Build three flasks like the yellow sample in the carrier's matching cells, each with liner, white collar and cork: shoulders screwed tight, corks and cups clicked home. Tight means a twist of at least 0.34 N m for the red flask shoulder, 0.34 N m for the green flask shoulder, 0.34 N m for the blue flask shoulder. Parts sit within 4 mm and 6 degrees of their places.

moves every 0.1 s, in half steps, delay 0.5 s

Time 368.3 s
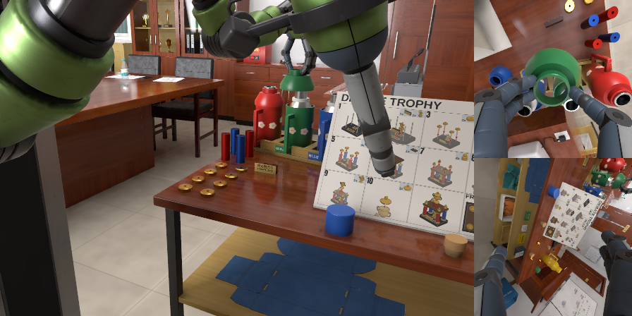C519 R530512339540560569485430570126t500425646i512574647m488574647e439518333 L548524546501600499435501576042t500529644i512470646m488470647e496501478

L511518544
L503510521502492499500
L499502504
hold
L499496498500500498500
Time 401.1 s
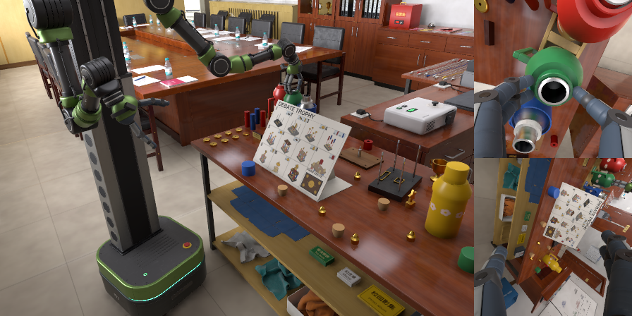C527 R433603518570560539523430567126t500425646i512574647m488574647e352610559 L571637701499600499567502574054t500536645i512465647m488465647e476590663

L496492501502402501500
L494494502502444501500
hold
hold
L496496499
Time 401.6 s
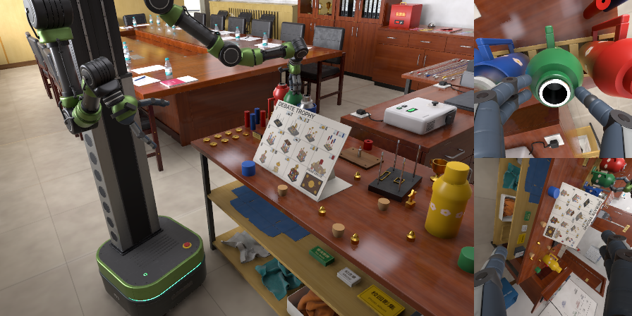C527 R433603518570560539523430567126t500425646i512574647m488574647e352610559 L571637701500600499475501597060t500539645i512463647m488463647e489579663

hold
hold
Lt500495500i500505500m500505500
L498498499500498500500
L498498499500494500500t500495500i500505500m500505500
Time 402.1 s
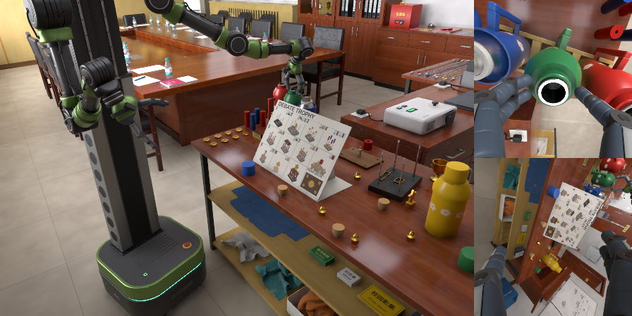C527 R433603518570560539523430567126t500425646i512574647m488574647e352610559 L571636701500600500444500583059t500539645i512463647m488463647e497568665

Lt500495500i500505500m500505500
L498496501500494500500t500495500i500505500m500505500
L498496501499494498500t500501500i500505500m500505500
L496498499499498498500t500499500i500501500m500501500
L496500499500506500500t500487497i500509498m500509498
L496500499500540500500t500473492i500518495m500518495
